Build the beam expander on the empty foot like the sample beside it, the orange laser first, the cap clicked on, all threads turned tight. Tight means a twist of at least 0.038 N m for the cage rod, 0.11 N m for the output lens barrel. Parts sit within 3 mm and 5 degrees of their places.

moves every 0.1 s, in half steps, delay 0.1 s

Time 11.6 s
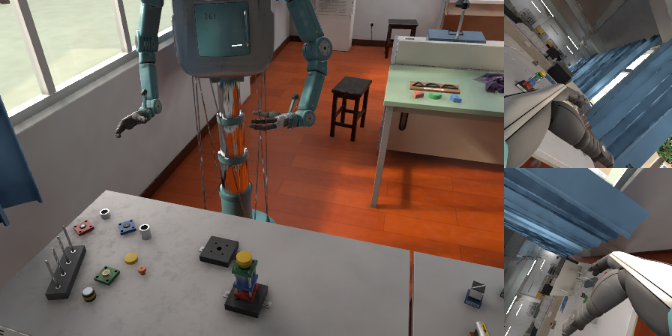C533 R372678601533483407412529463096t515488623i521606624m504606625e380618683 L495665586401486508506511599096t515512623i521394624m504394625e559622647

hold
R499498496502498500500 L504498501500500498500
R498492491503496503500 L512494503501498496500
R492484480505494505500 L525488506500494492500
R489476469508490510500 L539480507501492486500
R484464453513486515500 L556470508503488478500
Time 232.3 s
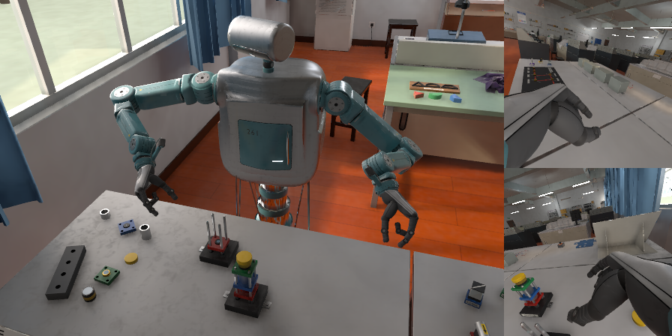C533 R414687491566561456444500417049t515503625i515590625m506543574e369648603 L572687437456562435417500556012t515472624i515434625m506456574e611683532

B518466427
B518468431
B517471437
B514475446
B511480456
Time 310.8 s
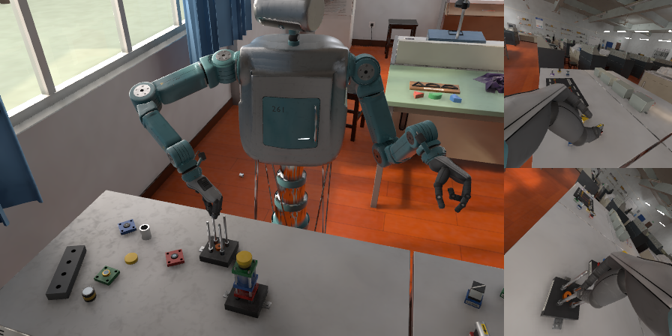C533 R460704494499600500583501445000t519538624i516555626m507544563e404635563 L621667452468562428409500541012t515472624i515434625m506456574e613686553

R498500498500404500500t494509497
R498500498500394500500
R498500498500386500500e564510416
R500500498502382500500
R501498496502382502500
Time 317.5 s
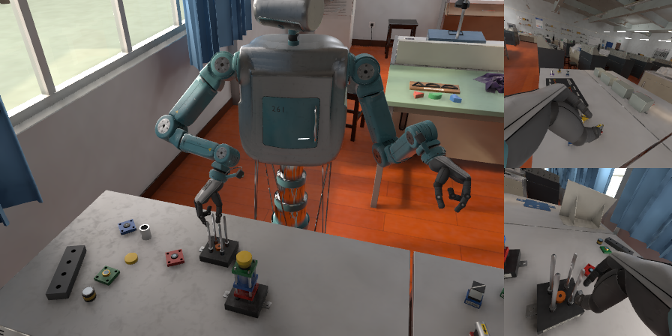C533 R457719499516593466410500456011t515528625i516565625m506543574e419670576 L621667452468562428409500541012t515472624i515434625m506456574e613686553

R493558513500506500500
R498540510e505508505
R499522504
R498510502
hold
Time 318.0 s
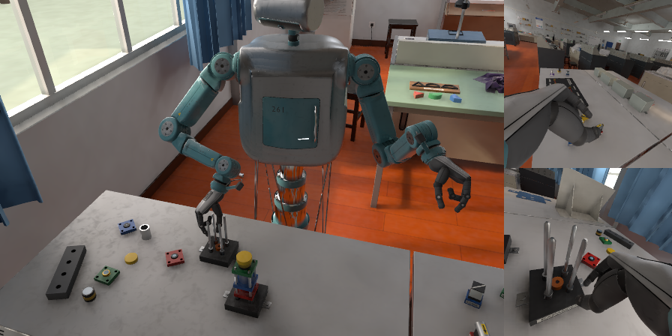C533 R456728501515593466409500459011t515528625i516565625m506543574e420672578 L621667452468562428409500541012t515472624i515434625m506456574e613686553

hold
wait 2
R503504495500502500500
R507510489
R508512483
R508510481
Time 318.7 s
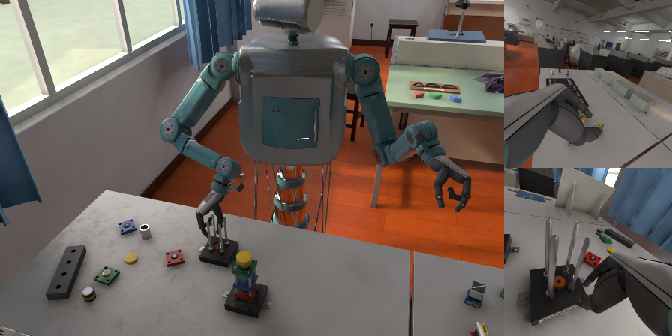C533 R457730500515593466408500460011t515528625i516565625m506543574e422674576 L621667452468562428409500541012t515472624i515434625m506456574e613686553

R508506483
R505504485
R505502487
R505502489
R504502493
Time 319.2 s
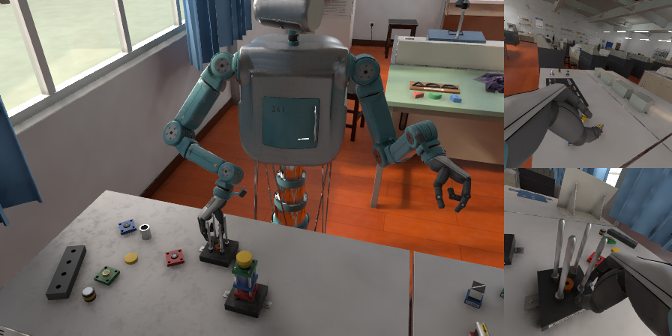C533 R459731496515593466409500460011t515528625i516565625m506543574e425675574 L621667452468562428409500541012t515472624i515434625m506456574e613686553

hold
hold
Rt500504500i499498500
Rt500506500i500496500
Rt500506500
Rt500506500i500496500
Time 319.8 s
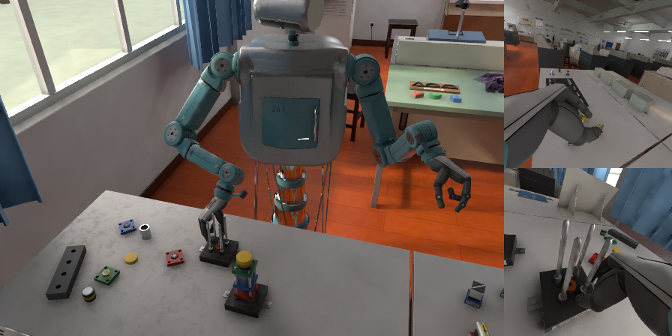C533 R459731495515593466408500460006t515532625i515563625m506543574e425675573 L621667452468562428409500541012t515472624i515434625m506456574e613686553

Rt500505500i500496500
Rt500500499i500496500
Rt501513495i502488496m500500499
Rt503526489i505476489m500500497
R500500500t505536482i507467482
Rm500500497
Rt505536482m500500497
Rt505535482m500500497
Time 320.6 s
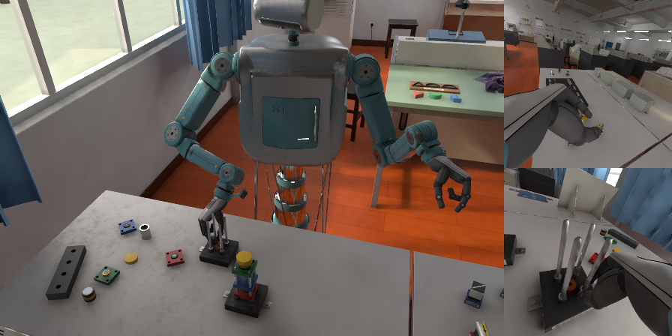C533 R459731495515593466408500460000t515536624i516558625m506544570e425675573 L621667452468562428409500541012t515472624i515434625m506456574e613686553

Ri507468482m500500497
hold
R500498500500498500500m500500497
R498498500500492500500
R498498500500484500500
R498498500500478500500m500500497
R498498498500470500500
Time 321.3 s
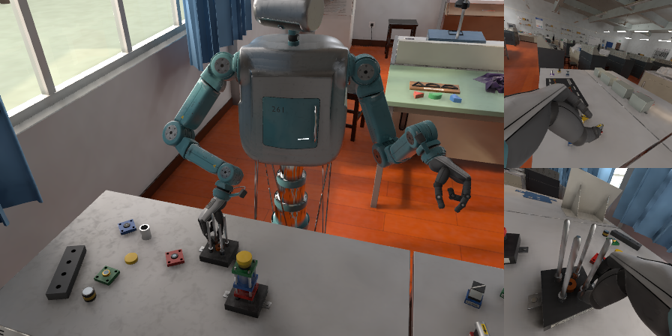C533 R459731495517593467412500453000t516536624i516558625m506544566e422673575 L621667452468562428409500541012t515472624i515434625m506456574e613686553

R498498498500466500500
R498498498498468498500m500501498e468470507
R498498498498472498500t502533484i506470484
R500498498500480500500t502534483
R500498498500488500500t503535482i507468482
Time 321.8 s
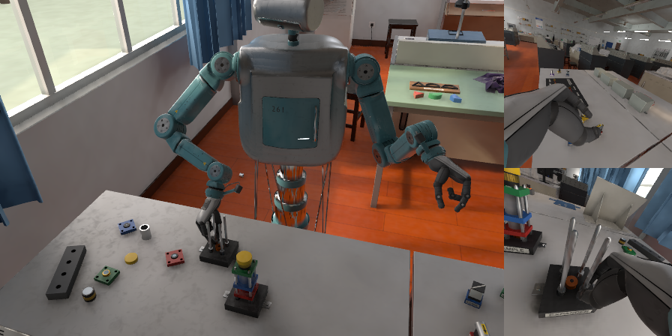C533 R459731495525593472426500432000t517536624i516558625m506545563e416668577 L621667452468562428409500541012t515472624i515434625m506456574e613686553

Rt502532485i506471485
Rt503535482i507468482
hold
hold
R500498498500496500500
R500498498500492500500
